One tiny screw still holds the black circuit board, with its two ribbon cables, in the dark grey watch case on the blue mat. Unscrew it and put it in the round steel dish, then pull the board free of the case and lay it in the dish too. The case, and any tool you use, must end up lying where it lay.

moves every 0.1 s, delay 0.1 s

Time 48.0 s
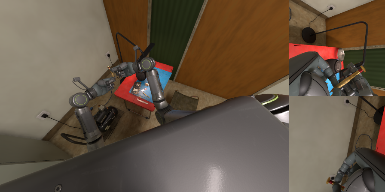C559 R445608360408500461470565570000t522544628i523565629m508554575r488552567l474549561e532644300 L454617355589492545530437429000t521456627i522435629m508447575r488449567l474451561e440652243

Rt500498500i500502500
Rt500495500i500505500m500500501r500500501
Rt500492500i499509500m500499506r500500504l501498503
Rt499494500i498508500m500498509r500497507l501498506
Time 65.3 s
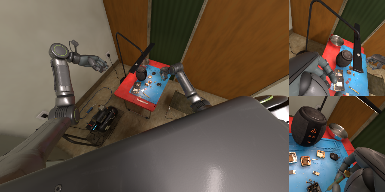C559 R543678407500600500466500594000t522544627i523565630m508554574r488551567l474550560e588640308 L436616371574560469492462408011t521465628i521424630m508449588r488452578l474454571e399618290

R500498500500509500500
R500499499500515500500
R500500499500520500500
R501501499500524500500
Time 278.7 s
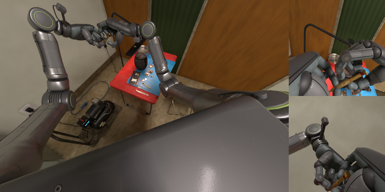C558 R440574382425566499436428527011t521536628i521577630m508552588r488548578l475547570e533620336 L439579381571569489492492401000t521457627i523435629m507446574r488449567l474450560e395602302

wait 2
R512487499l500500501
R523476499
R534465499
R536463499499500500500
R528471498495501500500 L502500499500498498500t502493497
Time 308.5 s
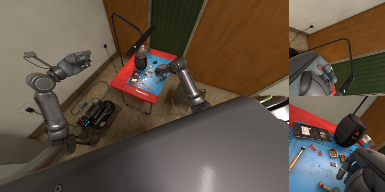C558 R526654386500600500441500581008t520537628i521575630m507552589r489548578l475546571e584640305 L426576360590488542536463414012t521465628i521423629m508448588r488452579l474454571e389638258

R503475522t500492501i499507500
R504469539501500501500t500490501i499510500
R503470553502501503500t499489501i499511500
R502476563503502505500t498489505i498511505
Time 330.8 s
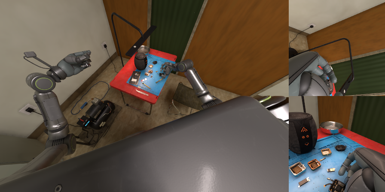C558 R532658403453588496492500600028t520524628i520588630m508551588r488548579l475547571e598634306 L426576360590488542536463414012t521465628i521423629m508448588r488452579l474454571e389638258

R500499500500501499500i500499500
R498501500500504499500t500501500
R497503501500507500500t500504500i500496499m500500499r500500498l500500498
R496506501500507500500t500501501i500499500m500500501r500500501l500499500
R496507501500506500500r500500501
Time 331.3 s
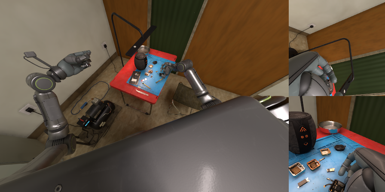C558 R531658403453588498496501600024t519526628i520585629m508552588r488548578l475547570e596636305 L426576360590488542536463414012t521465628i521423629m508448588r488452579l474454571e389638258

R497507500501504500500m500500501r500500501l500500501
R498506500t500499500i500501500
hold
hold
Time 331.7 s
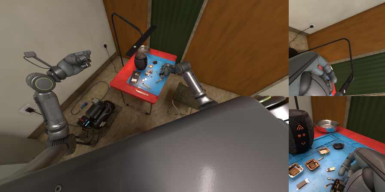C558 R531661403453588500501500600026t519525628i520586629m508551589r488548579l474546571e594638304 L426576360590488542536463414012t521465628i521423629m508448588r488452579l474454571e389638258

hold
R500499499
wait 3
R500499499
R500500499
R500501499
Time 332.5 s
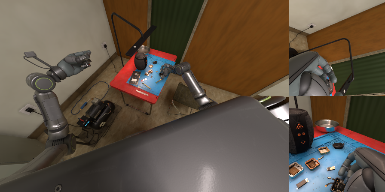C558 R531661403453588500501500600026t519525628i520586629m508551589r488548579l474547571e594638303 L426576360590488542536463414012t521465628i521423629m508448588r488452579l474454571e389638258

R500501500
R500501500
R500501500
hold
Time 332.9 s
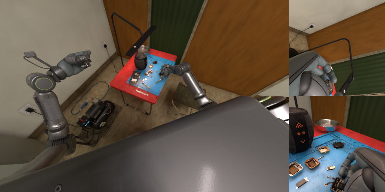C558 R531662403453588500501500600026t519525628i520586629m508551589r488548579l474547571e594638303 L426576360590488542536463414012t521465628i521423629m508448588r488452579l474454571e389638258

R500501499
R500501499
R500502499
R500499499
hold
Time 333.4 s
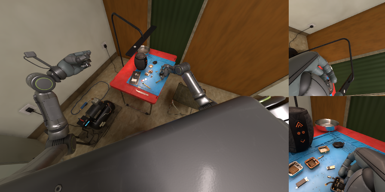C558 R531662403453588500501500600026t520525628i520586629m508551589r488548579l474547571e594638303 L426576360590488542536463414012t521465628i521423629m508448588r488452579l474454571e389638258

hold
Rt500499500
hold
hold
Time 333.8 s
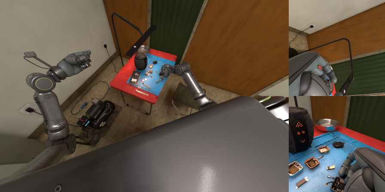C558 R531662403453588500501500600026t520525628i520586629m508551589r488548579l474547571e594638303 L426576360590488542536463414012t521465628i521423629m508448588r488452579l474454571e389638258

hold
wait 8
Rt500501500
hold
hold
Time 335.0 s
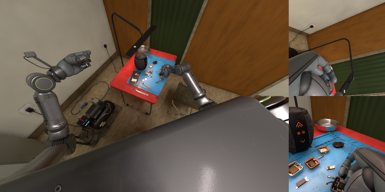C558 R531662403453588500501500600026t520525628i520586629m508551589r488548579l474547571e594638303 L426576360590488542536463414012t521465628i521423629m508448588r488452579l474454571e389638258

hold
Rt499500500
Rt499501500i500499500
Rt500504500i500496500
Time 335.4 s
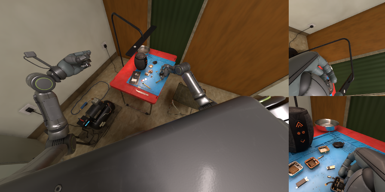C558 R531662403453588500501500600026t520526628i520586629m508551589r488548579l474547571e594638303 L426576360590488542536463414012t521465628i521423629m508448588r488452579l474454571e389638258

Rt501505500i501495500
Ri501495500
Rt500503500i500495500
Ri500495500
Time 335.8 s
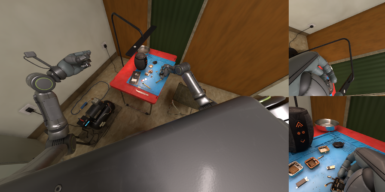C558 R531662403453588500501500600018t521530628i520581629m508551589r488548579l474547571e594638303 L426576360590488542536463414012t521465628i521423629m508448588r488452579l474454571e389638258

Rt500502500i500501500
Rt499500499i500498499m500500499r500500499l501500499
Rt500502498i501497498m500500497r500500497l501500498
Rt500502499i501495499m500500496r500500496l501500497
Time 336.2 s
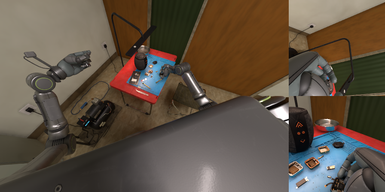C558 R531662403453588500501500600018t520530628i520580629m508552588r488548578l475547571e594638303 L426576360590488542536463414012t521465628i521423629m508448588r488452579l474454571e389638258

Rt500503499m500500496l500500497
Rt500504499i500495499m500500496r500501497l500500497
Rm500500496r500500497l500501497
Rm500500496r500500497l501501497
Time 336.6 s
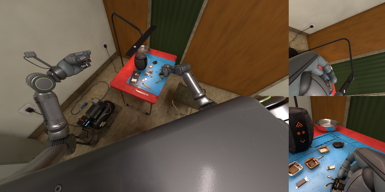C558 R531662403453588501501500600017t520531628i520580630m508552583r488548574l475547567e594638303 L426576360590488542536463414012t521465628i521423629m508448588r488452579l474454571e389638258

Ri501494498m500500496r500500497l501501497
Rt500505498i501493498m500500496r500501497l500501497
Rt500506498m500500496r500501497
Rt500507497i501491497m500501497r500501497l500501498
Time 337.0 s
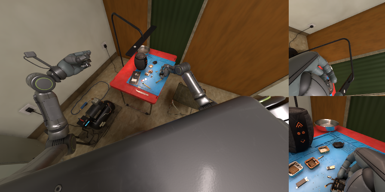C558 R531662403453588501501500600017t520531628i520580630m508552578r489548570l475548563e594638303 L426576360590488542536463414012t521465628i521423629m508448588r488452579l474454571e389638258

Rt501508497l500501498
Rt501509497i502490496m500502498r499501498
Rl500501499
Rr499502499
Rr500502499
hold
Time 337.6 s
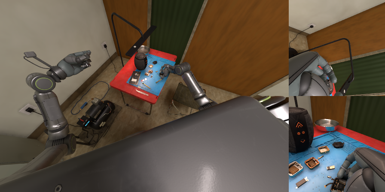C558 R531662403453588500501500600018t521531628i521579630m508554574r488551567l474550561e594638303 L426576360590488542536463414012t521465628i521423629m508448588r488452579l474454571e389638258

R499498500
R499497500
R499494500
R499492499t500506498i501493498
R500489499t500504498i500495498
R500487499m500500501
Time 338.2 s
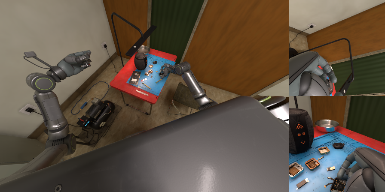C558 R530661403453588500501500600018t521530629i521579630m508554574r488551567l474550561e594638303 L426576360590488542536463414012t521465628i521423629m508448588r488452579l474454571e389638258

R500486500
R500486500
R500487500
R500488499
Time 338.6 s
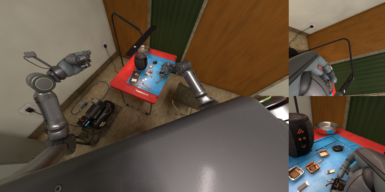C558 R531657403453588501501500600018t521530629i520579630m508554575r488551567l474550561e595636305 L426576360590488542536463414012t521465628i521423629m508448588r488452579l474454571e389638258

R500491499
hold
hold
hold
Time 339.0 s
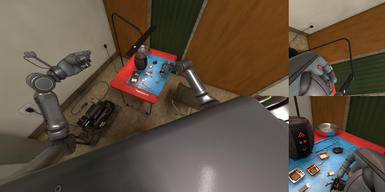C558 R531655403453588501501500600018t521530629i520579630m508554575r488551567l474550561e596636306 L426576360590488542536463414012t521465628i521423629m508448588r488452579l474454571e389638258

R487497493500498501500 L496508506500499504500
R473496486500496502500 L492517513501497509500t500497500i500503501
R458495478499493503500 L487528520501496514500t500498499i500502500m500500499r500500499
R449494474499491504500 L485535524501495518500t500499500i500501500m499500500r500501500
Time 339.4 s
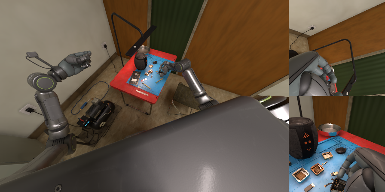C558 R524654400452587499498500600018t521530629i520579630m508554575r488551567l474550561e592638305 L424581364589494544540467415009t521464628i521425630m508448588r488452579l474454571e390638258

R445494472499490505500 L485540526500496520500t500501500i500501500r500501500
R442494472500489505500 L487542526499496521500t500499499i500503499m500500499r500500499l501500499
R441495473500489505500 L489544525498497522500t500501500i500501500m501500500r500499500l501500500
R440496474500488504500 L492545524498497522500t500499500
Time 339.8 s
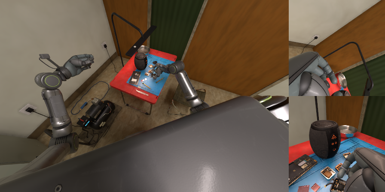C558 R507653392448585493487500599018t521530629i520579630m508554575r488551567l474550561e579643302 L420594372587513548549476416008t521463627i521426629m507448587r488452578l475454570e393639260

R439497476499488504500r500500501 L495547523497498522500t500497499i500503499m500500499r500500499l500500499
R438499479499487503500 L497548521496499522500t500499500i500501500m499500501r500500501l500500501
R437501481499487503500 L500548520496501522500i500501500r499500500l500499500
R436502485500488502500 L503548518495502523500t500500501i500499501r500500501l500500501
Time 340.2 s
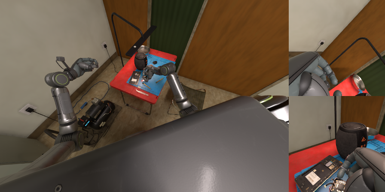C558 R488653385446583485474500597018t521530629i520579630m508554575r488551568l474550561e562647301 L419610379581534548555485417006t521462627i521427629m507449588r488452579l475454571e399640263

R435502489500489502500 L506548516495503522500t500500501
R434503494500491501500 L508548514494504522500
R434503501500492501500 L510548512494505522500
R435505506t500505498i501494498r500500499 L512547511493506522500
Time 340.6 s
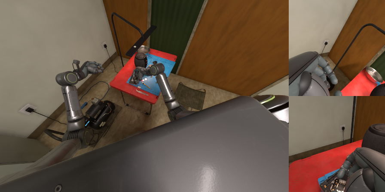C558 R468654382447582479464500593018t521531629i520579630m508554575r488551568l474550561e543646301 L420626384573555542553493416007t521462628i521426630m507448588r488452579l474454571e407640266

R436506512t500506497i501493497 L514546509493507521500
R438507515500500500500t500507497i501492497m500500499 L516544508493507520500
R442508520501504499500t500508496i502491496 L516541506494508519500
R448510522501507498500t500509496i502490496 L516537504494508517500
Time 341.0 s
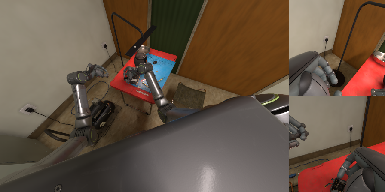C558 R451656386448582477461501592018t521531629i520579630m508554575r488551567l474550561e531643304 L424640386563570533549498413007t521462628i521426630m507448588r488452579l474454571e413640268

R458510521502509497500 L514530503495507514500
R468509518502509498500 L511523502496505511500
R481506512 L507514501497503507500
R491503507
